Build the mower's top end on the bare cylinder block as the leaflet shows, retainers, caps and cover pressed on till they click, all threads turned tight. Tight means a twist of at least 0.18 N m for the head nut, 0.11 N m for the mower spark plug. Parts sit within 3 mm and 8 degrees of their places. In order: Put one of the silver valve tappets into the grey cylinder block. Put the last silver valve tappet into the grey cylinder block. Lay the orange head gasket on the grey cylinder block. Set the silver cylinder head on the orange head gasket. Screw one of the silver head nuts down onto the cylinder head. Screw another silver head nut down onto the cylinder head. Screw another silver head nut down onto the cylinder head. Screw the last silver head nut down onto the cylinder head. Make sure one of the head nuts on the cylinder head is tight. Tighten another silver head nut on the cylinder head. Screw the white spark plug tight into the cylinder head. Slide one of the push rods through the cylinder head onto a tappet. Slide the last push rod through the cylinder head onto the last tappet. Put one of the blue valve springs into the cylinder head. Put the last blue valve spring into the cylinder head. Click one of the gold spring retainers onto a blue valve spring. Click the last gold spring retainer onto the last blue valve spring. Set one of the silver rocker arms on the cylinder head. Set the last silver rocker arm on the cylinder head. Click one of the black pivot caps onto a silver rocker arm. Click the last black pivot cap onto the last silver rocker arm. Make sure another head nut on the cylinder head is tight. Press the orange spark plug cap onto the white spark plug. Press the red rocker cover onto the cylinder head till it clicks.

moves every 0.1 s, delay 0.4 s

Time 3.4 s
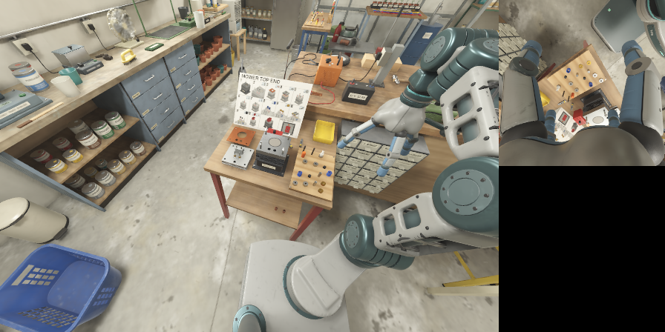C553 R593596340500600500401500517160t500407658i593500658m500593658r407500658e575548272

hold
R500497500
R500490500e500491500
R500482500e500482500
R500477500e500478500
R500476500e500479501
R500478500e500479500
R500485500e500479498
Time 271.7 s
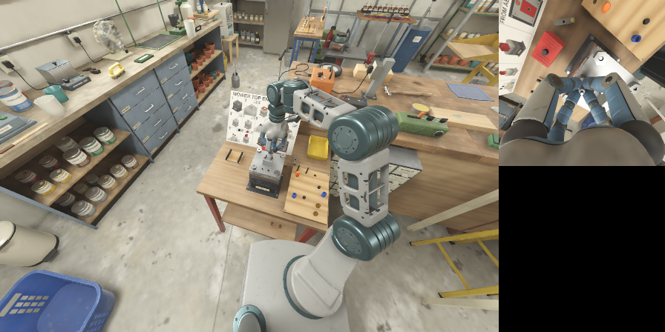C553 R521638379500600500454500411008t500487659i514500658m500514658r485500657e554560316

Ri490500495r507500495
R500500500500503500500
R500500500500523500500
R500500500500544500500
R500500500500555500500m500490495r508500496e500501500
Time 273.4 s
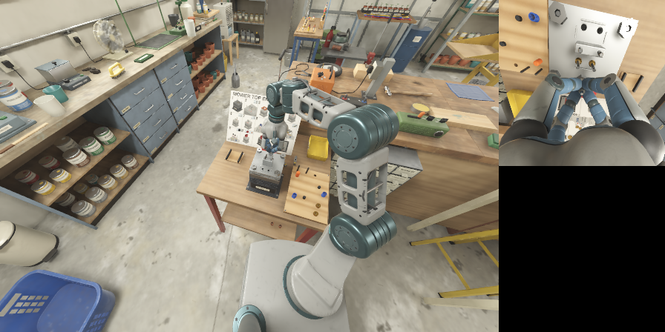C553 R521638379500600500449500586006t500488658i512500657m500513658r487500657e553559316

R500500500500557500500
R500500500500557500500
R500500500500557500500e501501499
R500500500500557500500
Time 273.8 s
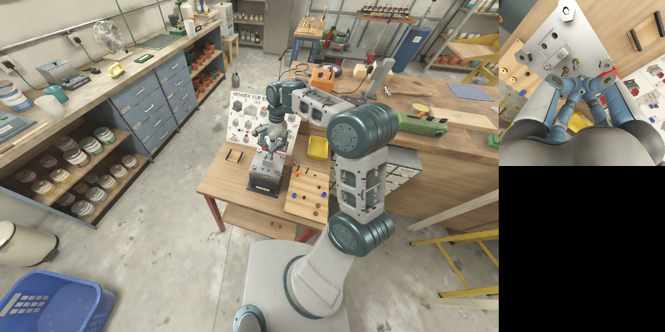C553 R521638379500600500530500595006t500488658i512500657m500513658r487500657e553558316

R500500500500557500500
R500500500500557500500
R500499500500557500500
R500500500500556500500
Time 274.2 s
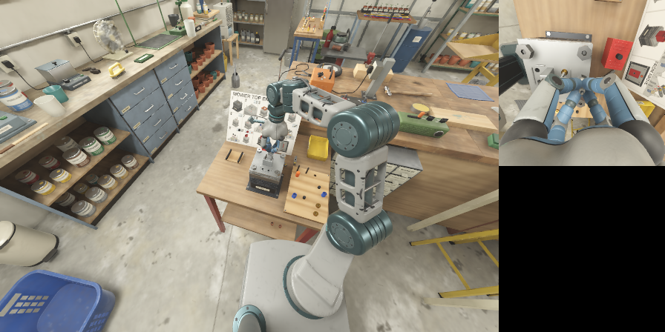C553 R521638379500600500591500541006t500488658i512500657m500513658r487500657e553558316

R500500500500552500500
R500499500500534500500
hold
Rt500507496i489500494m501489494r509500495
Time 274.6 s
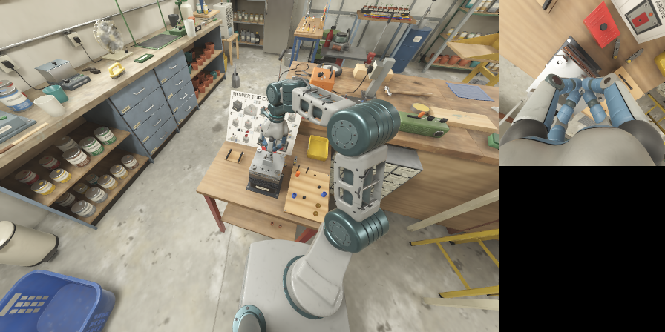C553 R521638379500600500591500459006t500488658i512500657m500513658r487500657e552557316

Rt500506497i491500495m501490495r507500496
Rm501490495
Rm501490495
Rm501490495
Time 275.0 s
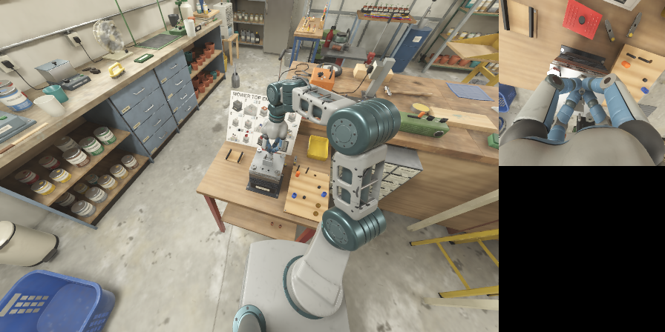C553 R521638379500600500568500427006t500488657i512500657m500513658r487500657e552556316

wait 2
Rt500503499i495500498m500495498r504500499
Rt500499500i500500501m500499500r501500500
Rt500498500i502500500m500502500r498500500
Rt500496499i504500499m500504499r496500499
Rt500493499i507500499m500507499r493500499
Rt500494500r494500501
Ri504500500m500503500r497500501
Rt500499500i501500500
R500499500500488500500
